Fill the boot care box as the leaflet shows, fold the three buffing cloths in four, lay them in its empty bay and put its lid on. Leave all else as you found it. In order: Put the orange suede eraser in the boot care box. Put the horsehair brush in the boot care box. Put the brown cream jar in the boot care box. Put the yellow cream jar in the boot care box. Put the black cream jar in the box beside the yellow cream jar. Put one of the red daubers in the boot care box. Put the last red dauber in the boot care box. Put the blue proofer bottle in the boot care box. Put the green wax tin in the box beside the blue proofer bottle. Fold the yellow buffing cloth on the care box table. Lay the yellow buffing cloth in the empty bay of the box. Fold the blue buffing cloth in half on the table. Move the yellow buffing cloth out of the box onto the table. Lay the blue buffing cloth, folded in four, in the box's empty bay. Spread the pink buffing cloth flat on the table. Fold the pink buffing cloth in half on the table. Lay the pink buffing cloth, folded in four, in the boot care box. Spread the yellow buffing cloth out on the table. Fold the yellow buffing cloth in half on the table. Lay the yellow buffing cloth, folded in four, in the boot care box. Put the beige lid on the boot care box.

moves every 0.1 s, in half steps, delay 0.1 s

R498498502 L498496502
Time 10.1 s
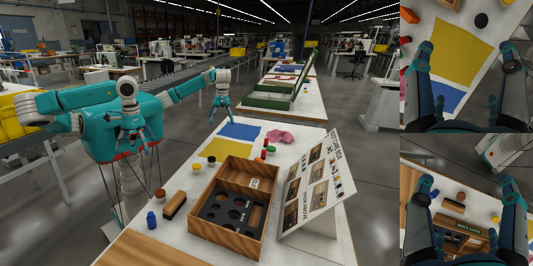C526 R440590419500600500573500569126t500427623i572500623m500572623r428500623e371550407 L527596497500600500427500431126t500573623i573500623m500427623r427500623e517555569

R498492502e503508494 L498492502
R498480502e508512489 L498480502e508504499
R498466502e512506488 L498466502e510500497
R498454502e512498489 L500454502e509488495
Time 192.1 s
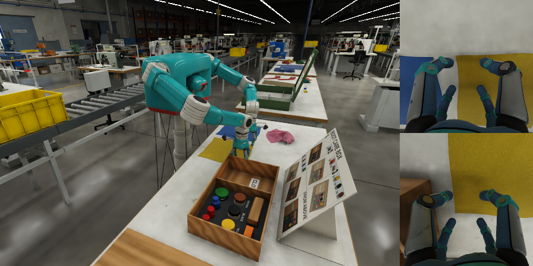C526 R550645477500600500592500539071t500458624i543500624m500542624r457500624e495563440 L573644526500600500539500408071t500542623i542500624m500458624r458500624e579574596

R499498504498480500500m500503499 L496496497500480500500i503500499
R499498504498478500500t500499500 L496498497500478500500t500501500m500499500r499500500
R497496504500476500500 L496498497498476500500
R497498504500476500500i499500500r501500500 L494498497498476498500t500499500i499500500m500501500r501500500
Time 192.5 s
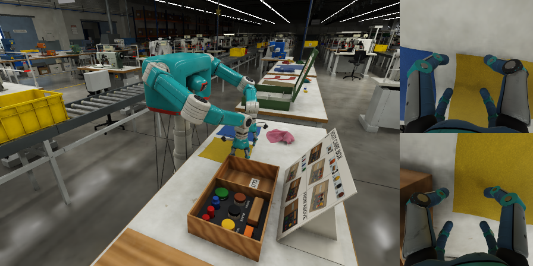C526 R550644478500600500584500554077t500455623i546500623m500545623r455500623e495562441 L572644525500600500554500416078t500546623i545500623m500455623r454500623e578575596

R497498504500476500500t500501500 L494498497500476498500
R499498506500476500500 L494498497500476500500
R499498506500476500500 L496496497500476500500
R499498504500474500500 L496496497500474500500
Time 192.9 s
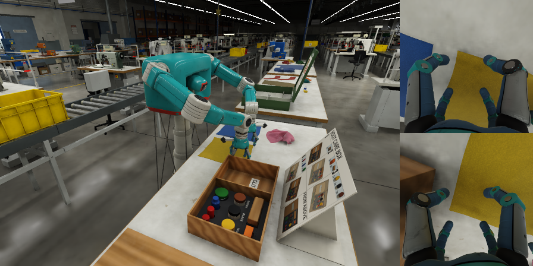C526 R550645479500600500573500568076t500455623i545500623m500545623r455500623e496562441 L572644524500600500568500427076t500545623i545500623m500455623r455500623e577576596

R499496504500474500500 L496498497500474500500
R499496504500476500500 L496500497500476500500
R497496506500478500500 L496498497500478500500
R497498504500478500500 L494498497500478500500
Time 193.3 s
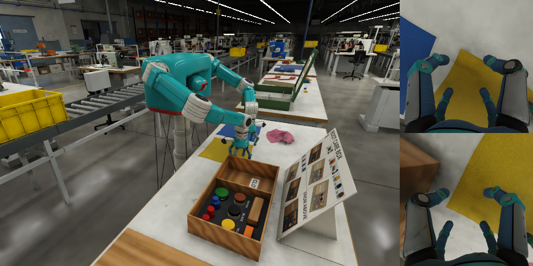C526 R550645480500600500559500581076t500455623i545500623m500545623r455500623e496562441 L571644523500600500580500441076t500545623i545500623m500455623r455500623e576578595

R497498504500480498500 L496498497500480500500
R499498504500484498500 L496498497500484500500
R500498502500488500500 L498496500500488500500
R500498502500490500500 L498496500498490500500
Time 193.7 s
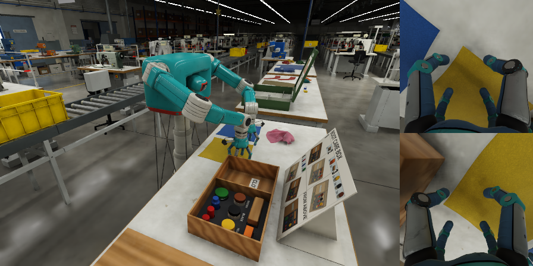C526 R550645480500600500549499587076t500455623i545500623m500545623r455500623e497561442 L570644523499600500587501451076t500545623i545500623m500455623r455500623e576578594

R498498502498494500500 L498498500498492500500
R498498502498496500500 L498500500500496500500
R498504502500498500500 L498504500
R498510502e505502505 L498508502
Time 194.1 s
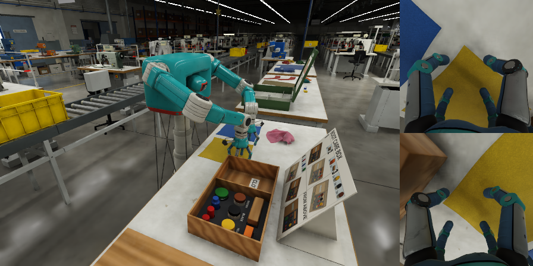C526 R550645480500600500545500589076t500455623i545500623m500545623r455500623e497562442 L570645523499600500589500455076t500545623i545500623m500455623r455500623e575579594

R498512502 L498512502
R500508500 L498512502
R498508500 L498508502
R498508500 L498506500
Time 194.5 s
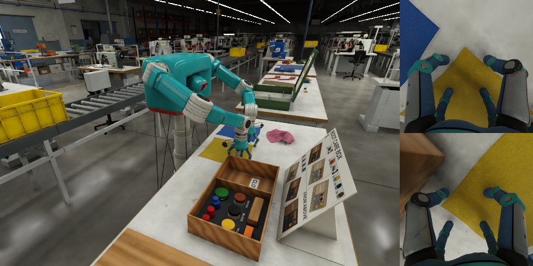C526 R550648480500600500545500589076t500455623i545500623m500545623r455500623e498562443 L570647523499600500589501454076t500545623i545500623m500455623r455500623e575580594

R500506502 L500504500
R500502502 L500504500
R498500500 L498502500
R498500500 L498500502
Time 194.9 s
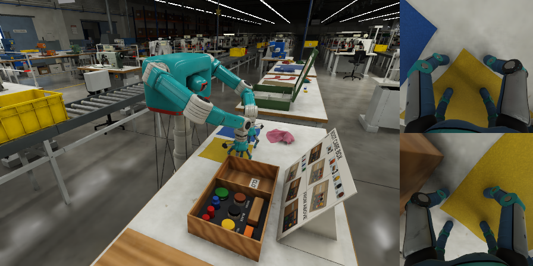C526 R550649480500600500545500589076t500455623i545500623m500545623r455500623e498563443 L570649523499600500589500454076t500545623i545500623m500455623r456500623e574580594

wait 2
Rt500506500i494500500m500494500r506500500 Lt500494500i494500500m500506500r506500500
Rt500512500i488500500m500488500r512500500 Lt500488500i488500500m500512500r512500500
Rt500512500i488500500m500488500r512500500 Lt500488500i488500500m500512500r512500500
Rt500512500i488500500m500488500r512500500 Lt500488500i488500500m500512500r512500500
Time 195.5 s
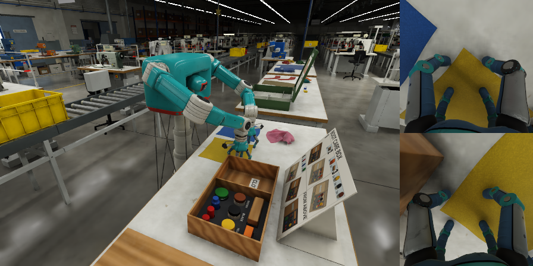C526 R550649480500600500545500589067t500461623i541500623m500541623r460500623e498563443 L570649523499600499589500454067t500540623i540500623m500459623r459500623e574581594

Rt500511500i488500500m500488500r512500500 Lt500489500i488500500m500512500r512500500
Rt500505500i490500500m500495500r506500500 Lt500495500i495500500m500505500r511500500
Rt500504500i495500500m500495500r506500500 Lt500496500i494500500m500505500r506500500
Rt500502499m500497499r503500499 Lm500504500r507500500
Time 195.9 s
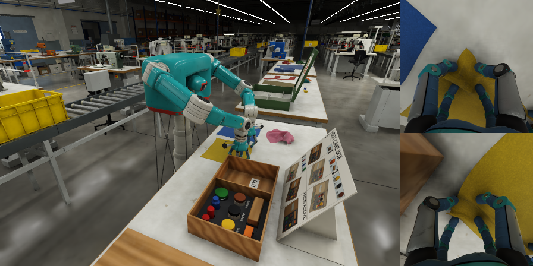C526 R550649480500600500545500589041t500474623i528500623m500528623r473500623e498563443 L570649522499600499589500454041t500526623i527500623m500472623r469500624e574581594

Rt500511496i487500495m500484495r516500494 Lt500493498i490500497m500510497r511500497
Rt500518492i476500488m500474488r525500487 Lt500485493i479500490m500522490r524500490
Rt500517492i476500488m500476488r524500487 Lt500481491i474500486m500527486r528500486
Rt500509497i488500495m500488495r512500495 Lt500489496i485500493m500515493r515500493
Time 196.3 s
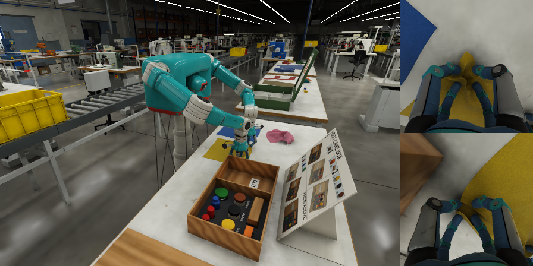C526 R550650480500600500545500589010t500487618i512500617m500511617r490500617e498563443 L570649523499600500589501454017t500516619i513500619m500486619r484500619e574581594

Rt500500502i501500503m500498501r502500501 Lt500499502i498500501m500502501r503500500
Rt500497503i504500504m500501502r499500503 Lt500503503i501500503m500498503r499500502
Rt500497503i506500504m500502502r497500503 Lt500504503i503500503m500497503r498500502
Rt500497502i506500503m500503502 Lm500497502r498500502
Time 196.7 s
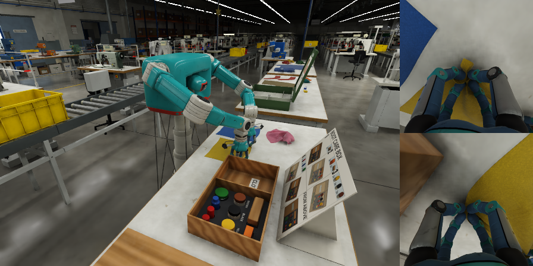C526 R550650480500600500545500589011t500488620i512500619m500512619r489500619e498563443 L570649523499600500589500455012t500513620i512500620m500488620r486500620e574581594

Rt500497502i505500503m500503502r496500502 Lt500502502i503500502m500497502r497500502
Rm500503502r497500502 Li503500502m500497502r497500502
Rt500493502i506500503m500507503r491500503 Lt500501501
Rt500490501i510500502m500509502r489500502
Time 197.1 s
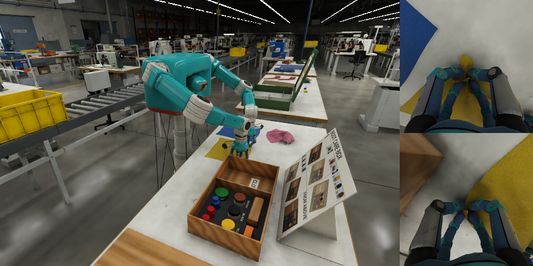C526 R550650480500600500545500589017t500485622i516500621m500515621r486500621e498563443 L570649523499600500589500454016t500515622i514500621m500485622r484500621e574581594

Rt500492501i512500502 Lr498500501
Rt500498501i508500502m500503501r497500501 Lt500501501m500499501
Rt500504500i499500501m500496500r504500500 Lt500496498i493500497m500507497r506500498
Rt500505500 Lt500488494i482500491m500518491r516500492
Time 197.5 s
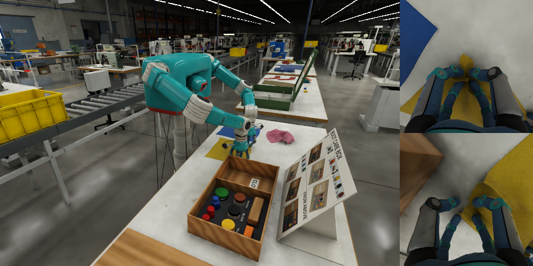C526 R550649480500600500545500589032t500477623i522500622m500522623r477500623e498563443 L570649523499600500589500454018t500515622i515500622m500484622r484500621e574581594

Rt500505500i497500501m500495500r505500500 Lt500481489i474500483m500527482r525500484
Rt500505500i496500501m500495500r505500500 Lt500484490i477500484r523500484
Rt500505500i496500500m500495500r505500500 Li477500484m500522484r522500485
Rt500505500i496500500m500495500r505500500
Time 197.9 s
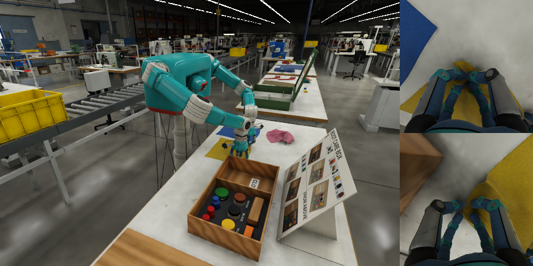C526 R550649480500600500545500589018t500485623i517500623m500516623r484500623e498563443 L570649523499600500589500454004t500508619i509500619m500490620r490500619e574581594

Rt500505500i496500500m500495500r505500500 Lt500487492m500522484
Rt500505500i496500501m500495500r505500500
Rt500505500i496500501m500494500r505500500 L500502502
Rt500505500i496500500m500494499r506500499
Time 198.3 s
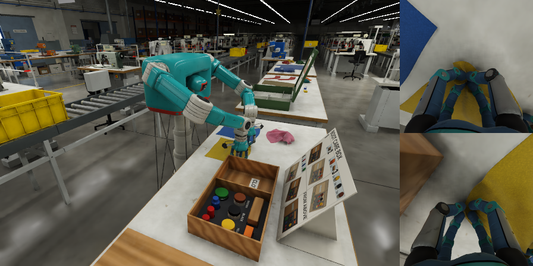C526 R550649480500600500545500589009t500490623i514500623m500512624r487500624e498563443 L570648523499600500589500454004t500508619i509500619m500490620r490500619e574580594

Rt500505500i495500500m500493499r507500499
Rt500506500i494500500m500493499r507500499
Rt500506499i499500499m500492499r504500498
Rt500505499i499500499m500490500r503500498
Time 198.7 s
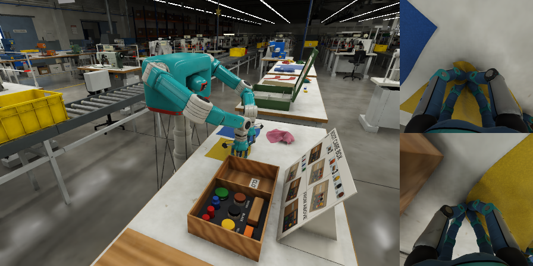C526 R550649481500600500545500589003t500493625i512500624m500509626r489500625e498563443 L570648523499600500589500454004t500508619i509500619m500490620r490500619e574581594

Rt500509495i488500494m500486493r514500493
Rt500517489i478500487m500476482r525500485
Rt500525482i470500478m500467470r535500474
Rt500525481i472500478m500465469r533500473
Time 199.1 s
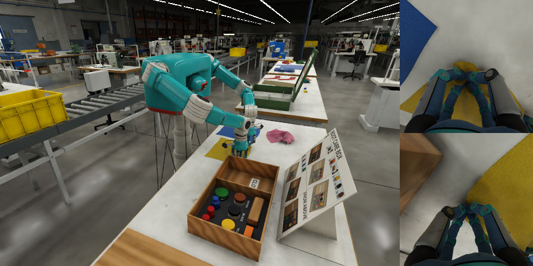C526 R550649481501600500545499589000t500495624i505500621m500508626r493500623e498563443 L570649523499600500589500454004t500508619i508500619m500490619r490500619e574581594

Rt500524482i474500479r532500474
Rm500466470
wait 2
R498498500 L500496502
R496490499 L500488502
R496484499 L500484502t500487492r521500485
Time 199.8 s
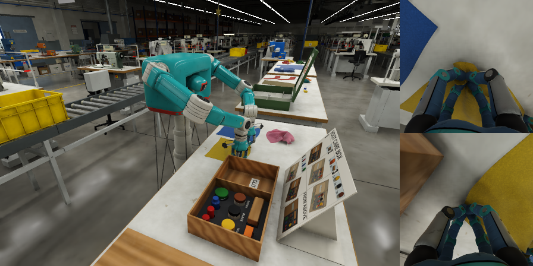C526 R550648481500600500545500589000t500495624i504500621m500508625r493500623e497563443 L570648523499600500589501454003t500507619i508500619m500490619r490500619e575580594

R498480500 L498480502m500523484
R496480501 L495480503
R494482503 L495482503
R494482503 L494482503
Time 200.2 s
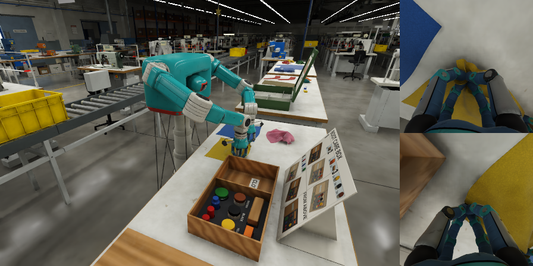C526 R550645481500600500545500589000t500495624i504500621m500508625r493500623e497561442 L570644523499600500589500454003t500507619i508500619m500490620r490500619e576579595

R494482503 L494482503
R496486501 Lr522500485
R498494502 L498494502
hold
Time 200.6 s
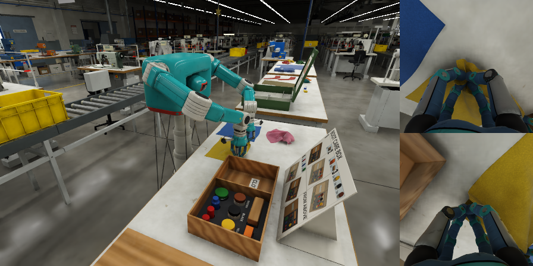C526 R549643481500600500545500589000t500495624i504500621m500508625r493500623e497559441 L569642523499600500589500454003t500507619i508500619m500490620r491500620e576578595

Lt500487491i477500484
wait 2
R498494500 L498494500r522500484
R498488500 L498488500
R498480502 L498480502
R498474502 L500474502
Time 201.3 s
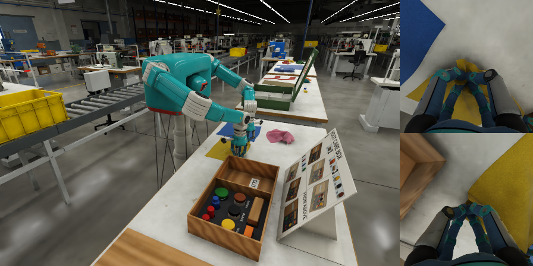C526 R549641481500600500545500589000t500495624i504500621m500508625r493500623e496558440 L569641523499600500589500454003t500507619i508500619m500490620r491500620e577577595

R498468502 L500468502
R498462502 L498462502
R498454502 L498456502
R496448501 L498448500
